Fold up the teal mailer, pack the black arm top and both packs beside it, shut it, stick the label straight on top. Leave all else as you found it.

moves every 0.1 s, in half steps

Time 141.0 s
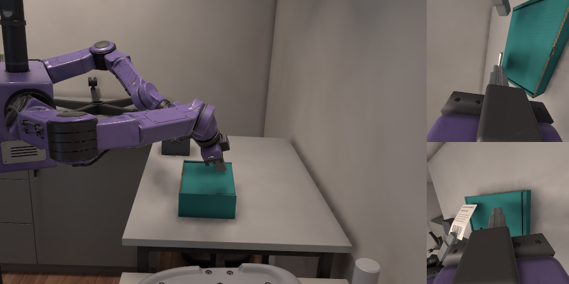C519 R515614526532581549509548413000e439565439 L498605557582551474447585500000e407556638

L500510409500500500500e531514434
L500506448
hold
hold
hold
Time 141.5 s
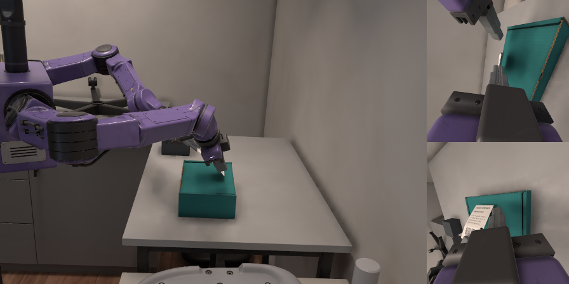C519 R515614526532581549509549413000e439565439 L498607545582552474447585500000e411558629

hold
R500500500
hold
L502502501
L507512498
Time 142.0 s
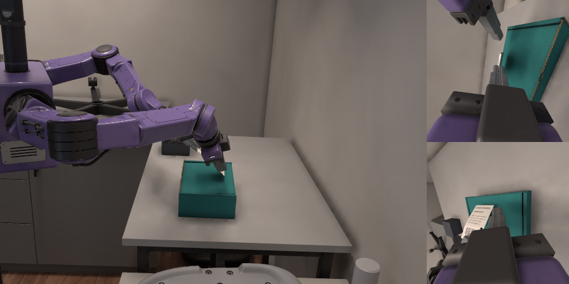C519 R515614526532581549509549413000e439565439 L498607545582551474447585500000e411558629

L512524495
L507538496
R503500511 L501546498
R515504573 L489552501
R529512638 L481554501
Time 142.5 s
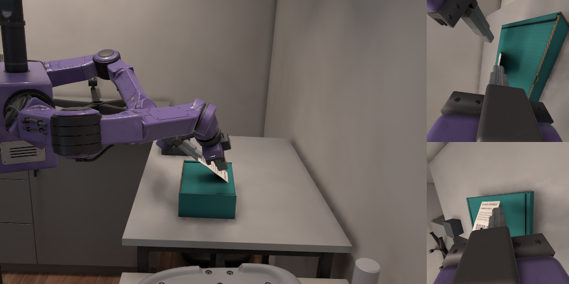C519 R516614531532581549509549413000e440563440 L498615544582551474447585500000e412562627

R527530644 L479552502
R516546600 L478552504498498499500e504538507
R503552540 L483540502
R499548504e512516508 L487528494
R498542493
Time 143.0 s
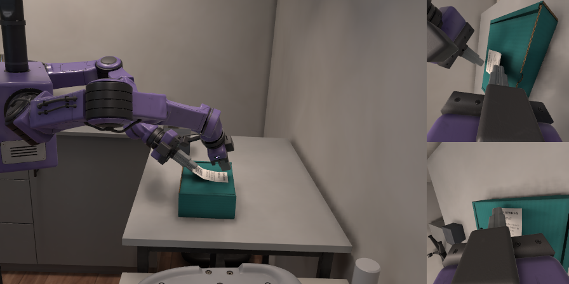C519 R519622547532581549509548413000e452553457 L495623544582551475447585499000e413568629

R501536498 L496506499500500500512
R501526502 L499500502
L495496503
R498504499 L477490500
L451488497
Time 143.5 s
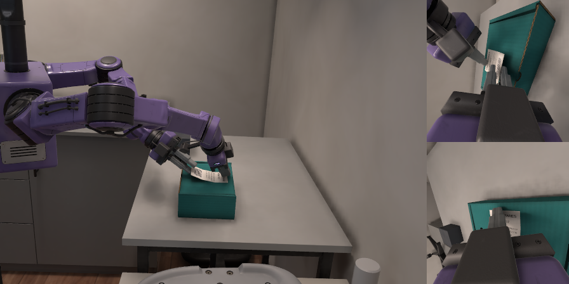C519 R519627547532581549509549413000e453555457 L494623544582551475447585499012e413568629

L425494488
L409506475500500500488
L428536474e502522499
L461562483e506540491
L498572493e507548489
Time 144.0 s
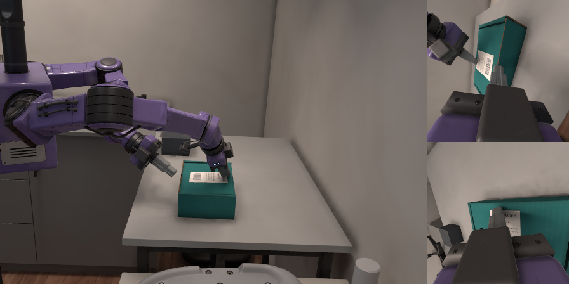C519 R519627546533581549509549413000e452555457 L480628541582551475447585499000e412569630

Re500496500 L517560498e508540488
R487502501 L516538500
R471502500 L510520501
R450502501
R434504501500500500500
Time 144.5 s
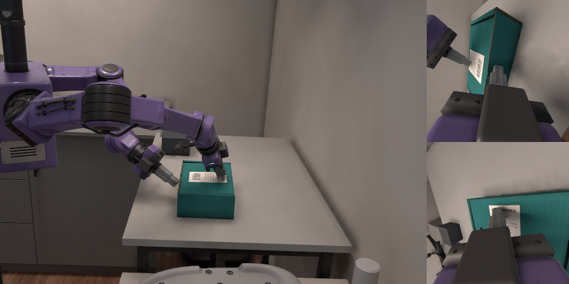C519 R515627546533581549509549413000e451554455 L482635541582551475447585499000e413575629

R425504500
R423504500
R423504500e475506468
R430504499
R442504501
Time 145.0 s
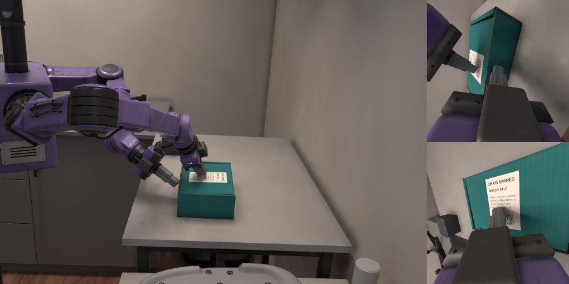C519 R499627546533580549509549413000e446554449 L482635541582551475447585499000e413575629

R454502500
R473502501
R485502500
hold
hold
R498484499
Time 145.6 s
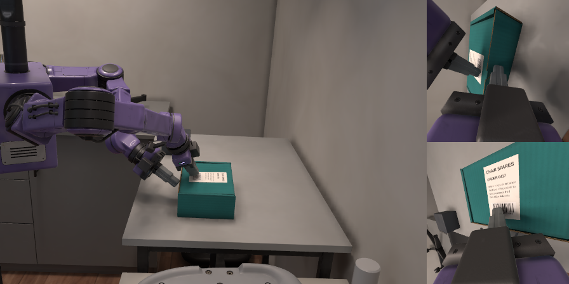C519 R495628546533581549509549413000e444555447 L482635541582551475447585499000e413575629

R499462498499500502510 L497494503500502500510
R503428482495500503500 L482474526500500500507
R509404461490500506520e469504469 L467448551500500500514
R514402427482500512500e467534456 L463424575501500502500
R516412397475500516520e470552457 L470410587502500507524
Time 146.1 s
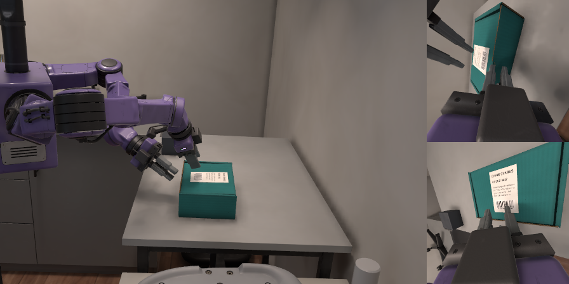C519 R496614541531584546508545411030e440556443 L479629547582551475447585499014e410569636

R520428375469500521500e478556465 L478410596505498518500
R522436367469500521510e484542477 L481416601507496529519
R521448385472500519500e491522487 L477422606509494536500
R516460411477500515500e495508495 L475426605508494538509e421412553
R508476448 L475436591508496533500
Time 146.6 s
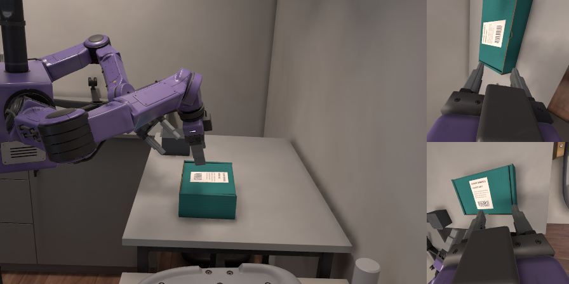C519 R499603519520593531503531405060e436564437 L475613565574564479435576501060e397550650

R503488474 L481450569505498528500
L489470541
hold
hold
hold
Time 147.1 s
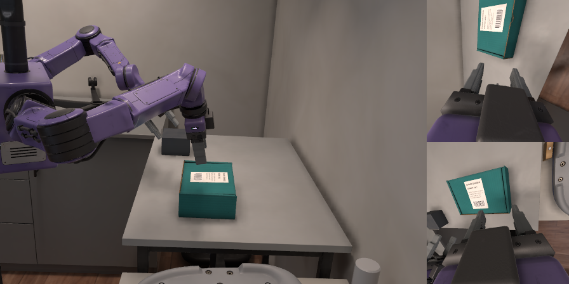C519 R499600514517595526502526404060e436564437 L472605577564575481424565502060e390544654

hold
hold
hold
hold
R499500502 L498500499
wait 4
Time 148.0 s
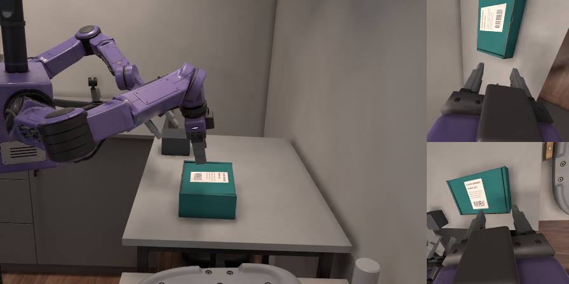C519 R499600515517595526502526403060e436564438 L472605577564575482424565502060e390544654

hold
hold
hold
hold
hold
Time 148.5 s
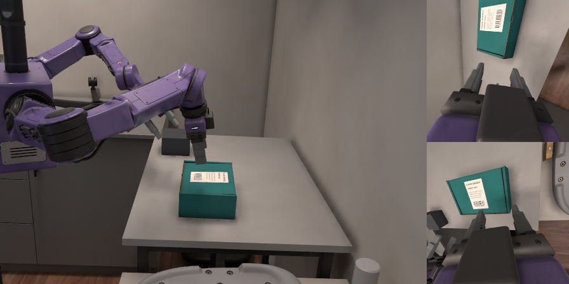C519 R499600515517595526502526403060e436564438 L472605577564575482424565502060e390544654

done
